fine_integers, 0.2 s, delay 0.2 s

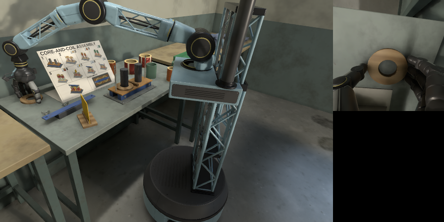R 969 64 803, 2 -1 -100, 91 -41 2, 108, tips 0 -68 176, 30 58 178, 0 62 178, -30 58 178. Base. Camera 137 994 1394, 4 -85 -53, -99 -10 8
96944,6360,80273,26227,17026,195,10761,0,-6850,17590,3034,5822,17811,0,6241,17777,-3034,5783,17798,0,0,0

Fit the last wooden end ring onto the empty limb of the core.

96947,6378,81560,26166,16989,254,9037,0,-5612,17643,3034,4974,17810,0,5111,17784,-3034,4981,17797,0,0,-2
